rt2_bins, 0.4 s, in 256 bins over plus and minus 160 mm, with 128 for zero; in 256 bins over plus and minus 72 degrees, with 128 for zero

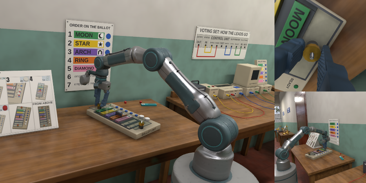R 688 305 63, 6 5 -100, 79 60 8, 26. Base. Camera -601 685 551, 86 -42 -28, -41 -91 10

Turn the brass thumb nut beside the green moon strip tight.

0 129 126 128 128 128 106 255 128 128 128
